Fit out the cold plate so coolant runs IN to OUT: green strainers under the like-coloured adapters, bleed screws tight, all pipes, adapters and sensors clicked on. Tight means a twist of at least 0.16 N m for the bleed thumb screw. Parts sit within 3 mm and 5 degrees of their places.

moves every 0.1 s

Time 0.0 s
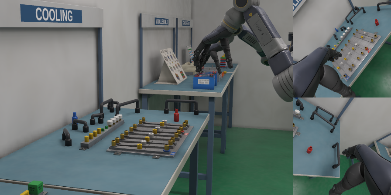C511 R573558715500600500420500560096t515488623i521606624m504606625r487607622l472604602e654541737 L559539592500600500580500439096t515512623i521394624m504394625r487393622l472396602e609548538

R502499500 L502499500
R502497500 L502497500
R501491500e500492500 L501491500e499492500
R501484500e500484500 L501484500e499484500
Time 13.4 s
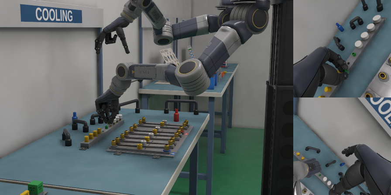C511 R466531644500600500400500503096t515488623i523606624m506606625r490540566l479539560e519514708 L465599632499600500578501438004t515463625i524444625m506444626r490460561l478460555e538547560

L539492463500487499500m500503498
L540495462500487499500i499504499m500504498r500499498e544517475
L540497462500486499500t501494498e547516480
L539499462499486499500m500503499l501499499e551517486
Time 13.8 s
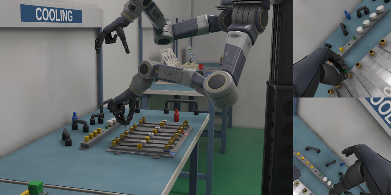C511 R466531643500600500400500503096t515488623i523606624m506606625r490540566l479539560e519514708 L482597615499600501590501456004t515463624i524445626m507445625r490459559l478460554e558555549

L539499462499487500500e554515491
L540500463499487500500e556512494
L540501463500487499500e555506495
L540502462500487499500e554500494
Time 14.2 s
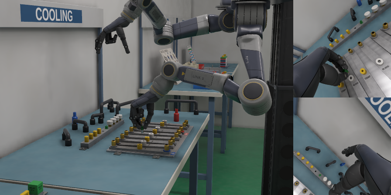C511 R466531643500600500400500503096t515488623i523606624m506606625r490540566l479539560e519514708 L496596600499600501596502472004t515463624i524445626m507444626r490458559l479459554e584560546

L539503462499486499500e550487485
L539504463499487499500e542470473
L538505465500488499500e536460468
L531505472500490499500e526465475
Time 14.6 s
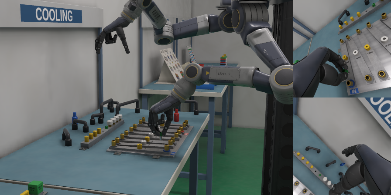C511 R466531643500600500400500503096t515488623i523606624m506606625r490540566l479539560e519514708 L514598582499600500600501494004t515463624i524445626m507444626r490458559l479459554e604549536

L521504481500493499500e514472482
L511502491e504484490
L504501498500499499500e499495496
hold
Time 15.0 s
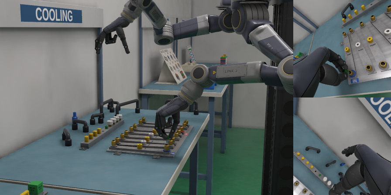C511 R466531643500600500400500503096t515488623i523606624m506606625r490540566l479539560e519514708 L518599579500600501600500499004t515463624i524445626m507444626r490458559l479459554e608541531

hold
L501499501
hold
hold
L500500502
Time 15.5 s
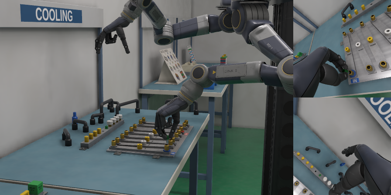C511 R466531643500600500400500503096t515488623i523606624m506606625r490540566l479539560e519514708 L518599579500600500600500499004t515463624i524445626m507444626r490458559l479459554e608541531

hold
hold
hold
L501499502499500501500e497499498
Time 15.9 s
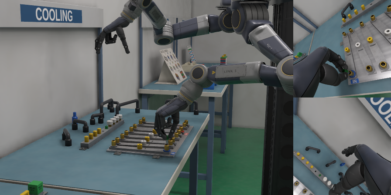C511 R466531643500600500400500503096t515488623i523606624m506606625r490540566l479539560e519514708 L518599579500600500600500499004t515463624i524445626m507444626r490458559l479459554e608542531

L500500502e494497496
L500502502e493496495
L501504501e493495495
L501505501e494496496
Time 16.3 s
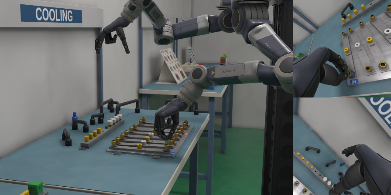C511 R466531643500600500400500503096t515488623i523606624m506606625r490540566l479539560e519514708 L518600579499600500600501499004t515463624i524445626m507444626r490458559l479459554e606540529

L501507500e494497497
L501508500e494497497
L501508501e494498497
hold
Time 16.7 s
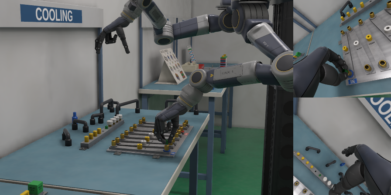C511 R466531643500600500400500503096t515488623i523606624m506606625r490540566l479539560e519514708 L518604579499600500600501499004t515463624i524445626m507444626r490458559l479459554e603539528

hold
hold
R493499501 Lt501497499i499502499m500502499e497498498
R483498502 L501500501500499500500t500499500i500501500m500501500e494497497
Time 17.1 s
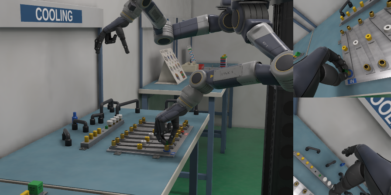C511 R466531643500600500400500503096t515488623i523606624m506606625r490540566l479539560e519514708 L518604579499600500600501499004t515463624i524445626m507444626r490458559l479459554e603538528

R472498502 L501500501t500501500i500498500m500498500
R465498502 L501498501500501500500t500503500i500497500m500497500
R470499502 L500490502t500504500i500496500m500496500
R480501502 L497483506500502500500t500507500i500492500m500492500r500500502l500501501
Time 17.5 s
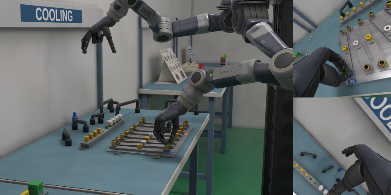C511 R451531644501600500400501503096t515488623i523606624m506606625r490540566l479539560e518510703 L517603580499600500600501498010t515467625i524442626m507442626r490458559l479459554e602537526

R491501502 L487482518500505500500t500504500i500494500m500494500r500501504
L476485531499507500500r500501505l500501502
L471491538499507500500r500501504
L469495540500508500500l500500502
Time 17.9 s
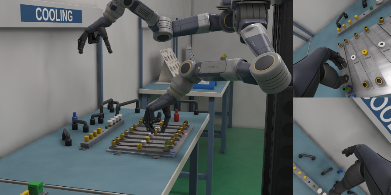C511 R449531644500600500400500503096t515488623i523606624m506606625r490540566l479539560e518510702 L510597589500600499600500491020t515471625i524436626m507436626r490459563l479460555e585541527

L468498540500508500500r500500502e447512516
L469500540500508501500l500500502e449509519
L469501540500508501500e452507523
L469501540500508501500l500500502e454504525
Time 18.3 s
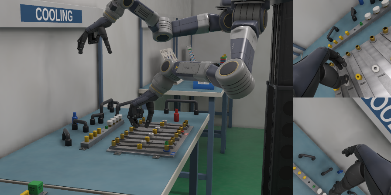C511 R449531644500600500400500503096t515488623i523606624m506606625r490540566l479539560e518510703 L494597608500600499597500477020t515471625i524436626m507436626r490460566l478460558e563545536

L469502540500508501500e456500527
L468503540500508501500e458497528
L468504540501508501500l501501501e460495530
L468505539501508501500e463493531
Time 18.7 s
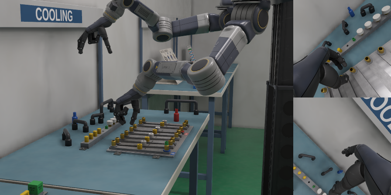C511 R449531644500600500400500503096t515488623i523606624m506606625r490540566l479539560e518510703 L480599626500600499594500466020t515471625i524436626m507436626r490460566l478460559e544544548

L468505539500508501500e466491534
L468505539500508501500e468490537
L469506538500508501500e471489538
L470506535500507501500e476490538
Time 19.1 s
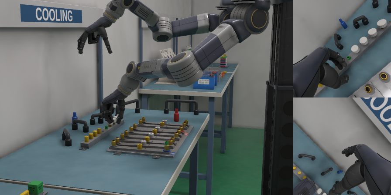C511 R449531644500600500400500503096t515488623i523606624m506606625r490540566l479539560e518510703 L466602643501600499589499454020t515471625i524436626m507436626r490460566l479461560e530540564

L477504527501506501500e483492532
L484503518501504502500e489494523
L492501508e495497512
hold
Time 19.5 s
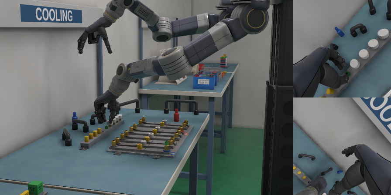C511 R448531644500600500400500503096t515488623i523606624m506606625r490540566l479539560e518510703 L458604652500600499586500449020t515471625i524436626m507436626r490460566l479461560e525537575

L500499499
L500499499500500500500
hold
hold
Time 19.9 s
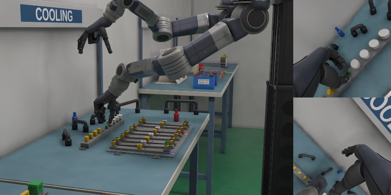C511 R449531644500600500400500503096t515488623i523606624m506606625r490540566l479539560e518510703 L458604652500600500586500449020t515471625i524436626m507436626r490460566l479461560e525537575

hold
hold
R502499500 L502500499
R503498500
L502500499
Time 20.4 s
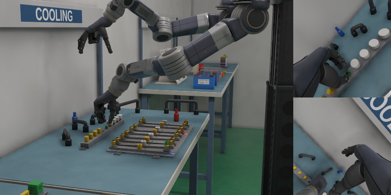C511 R449531644500600500400500503096t515488623i523606624m506606625r490540566l479539560e518510703 L458604651499600500586500449020t515471625i524436626m507436626r490460566l479461560e525537574

hold
hold
hold
L501505499
L502511498
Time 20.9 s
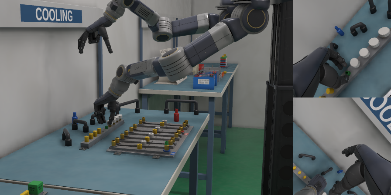C511 R449531644500600500400500503096t515488623i523606624m506606625r490540566l479539560e518510703 L458606651499600500586500449020t515471625i524436626m507436626r490460566l479461560e525537574

L502512499
L501511499
L501507500
hold
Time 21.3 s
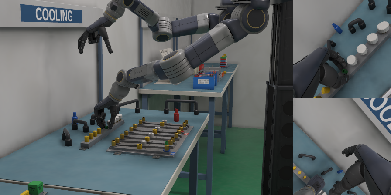C511 R449531644500600500400500503096t515488623i523606624m506606625r490540566l479539560e518510703 L458610651499600500586500449020t515471625i524436626m507436626r490460566l479461560e526540575

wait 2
Lt500494500i500506500m500506500
hold
Li500507500m500506500
Lt500495500i500507500m500506500
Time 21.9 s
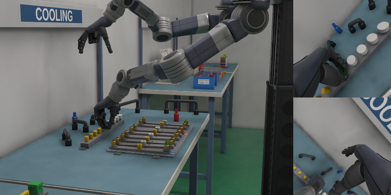C511 R449531644500600500400500503096t515488623i523606624m506606625r490540566l479539560e518510703 L458609651499600500586500449010t515466625i524441626m507441626r490460566l479461560e526540575

Lt500495500i500507500m500506500
Lt500499499i499507499m500504499
Lt500495498i499503498m499503498r500500499l500500499
Lt501492497r500500497l500500498
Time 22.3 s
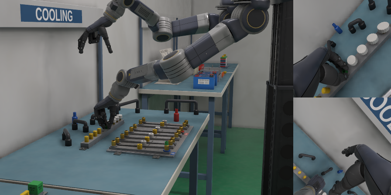C511 R449531644500600500400500503096t515488623i523606624m506606625r490540566l479539560e518510703 L458609651499600500586500449004t515465625i524447626m507444626r490460566l479461559e526539575

L502496500l500500497
L502490500t501493498r500500497
L502485500500501500500r500500497l500500497
L504483500500503500500
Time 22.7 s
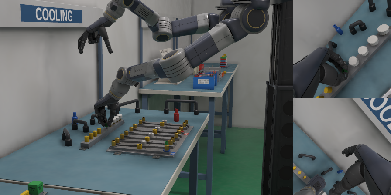C511 R449531644500600500400500503096t515488623i523606624m506606625r490540566l479539560e518510703 L458606651499600499586500448004t515463624i524445625m506444626r491460562l479461556e526538574

L514483499500507500500
L529483497500512500500r499499498l500499499e505495477
L540485495500516500500e508496472
L546490495500517499500e512499472
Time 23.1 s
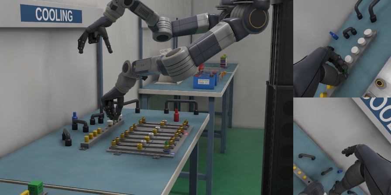C511 R449531644500600500400500503096t515488623i523606624m506606625r490540566l479539560e518510703 L467600650499600500578501438004t515463624i524445625m506444626r490459560l479460554e528537565

L549494495500518499500e513501474
L550496495500519500500e513500476
L550498496500519500500e513498478
L550499496500518499500e512497481
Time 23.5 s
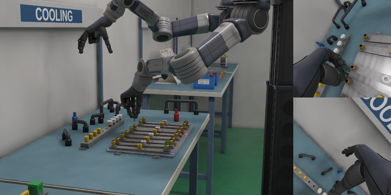C511 R449531644500600500400500503096t515488623i523606624m506606625r490540566l479539560e518510703 L490597647499600500555501417004t515463624i524445625m506444626r490459559l478460554e535537553

L549500495499518499500e511497483
L549500495499519499500e509495484
L550501496500519499500e508494485
L549502496500518499500e508494487
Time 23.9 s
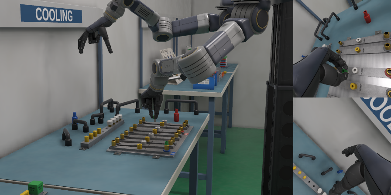C511 R449531644500600500400500503096t515488623i523606624m506606625r490540566l479539560e518510703 L509597645499600500533500406004t515463624i524445625m506444626r490459559l478460554e539535546

L549503495500518499500e506494490
L548504495500518500500e504493492
L541505496499515500500
L530504498499511500500
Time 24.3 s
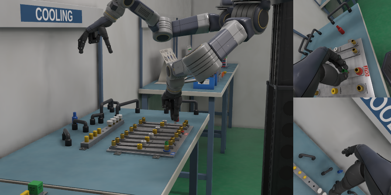C511 R449531644500600500400500503096t515488623i523606624m506606625r490540566l479539560e518510703 L531599643499600500505500400004t515463624i524445625m506444626r490459559l478460554e542533541

L518503499500507499500
L508501500
Lt499495498m500504498r500499499l500499499
hold
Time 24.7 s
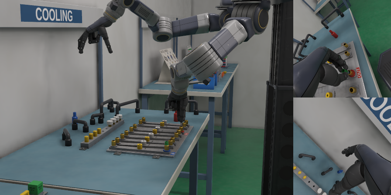C511 R449531644500600500400500503096t515488623i523606624m506606625r490540566l479539560e518510703 L536600642500600500499500400004t515463624i524445625m506444626r490459559l478460554e542533541

hold
hold
hold
L501500502
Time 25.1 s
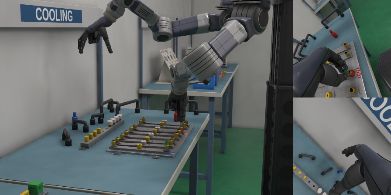C511 R449531644500600500400500503096t515488623i523606624m506606625r490540566l479539560e518510703 L536600642500600500499500400004t514464624i524445625m506444625r490458559l478459553e542533541

hold
L501500501
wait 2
L502502501
L502505501
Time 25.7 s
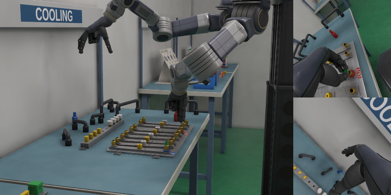C511 R449531644500600500400500503096t515488623i523606624m506606625r490540566l479539560e518510703 L536600643500600500499500400004t514464624i524445625m506444625r490458559l478459553e542533541

L502507501t501494499i499503499
L501508501500501501500
L501509500
L501507500500500500500
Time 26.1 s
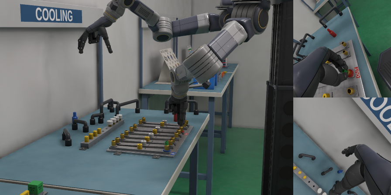C511 R449531644500600500400500503096t515488623i523606624m506606625r490540566l479539560e518510703 L536604643499600500498500400004t515464624i524446625m506444626r490458559l478459553e543535542

L501504500
hold
hold
hold
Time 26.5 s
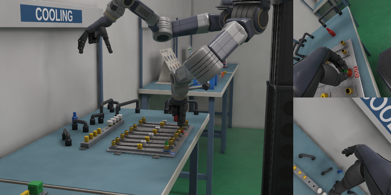C511 R449531644500600500400500503096t515488623i523606624m506606625r490540566l479539560e518510703 L536605643500600500498500400004t515464624i524446625m506444626r490458559l478459553e543535542

Le509510500
Le519521500
Le523525501
Le524525503
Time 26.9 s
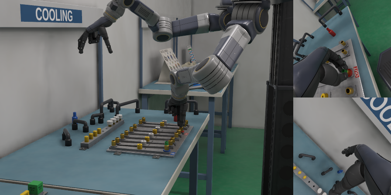C511 R449531644500600500400500503096t515488623i523606624m506606625r490540566l479539560e518510703 L536605643500600500498500400004t515464624i524446625m506444626r490458559l478459553e550542542

Le519520504
hold
hold
Lt501495499m500503499
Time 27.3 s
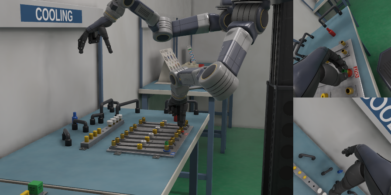C511 R449531644500600500400500503096t515488623i523606624m506606625r490540566l479539560e518510703 L536605643500600500498500400004t515464624i524446625m506444626r490458559l478459553e555548543

L501500501500499500500t500498500i500501500m500501500
Lt500501500i500499500m500499500
L501498500500500500500t500502500i500498500m500498500
L499492501500499500500t500503500i500497500m500497500
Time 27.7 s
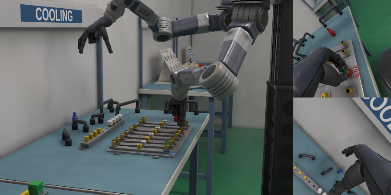C511 R449531644500600500400500503096t515488623i523606624m506606625r490540566l479539560e518510703 L536604643500600500499500400007t515466625i524444625m506443626r490458559l478459553e555548543

L494485502500496500500t500504500i500496500m500496500
L480484506500491500500t500510500i500489500m500490500r500500502l500500502
L465487510500486500500t500511500i500486500m500487500r500500503l500500503
L458492511500483500500r500499504l501502505
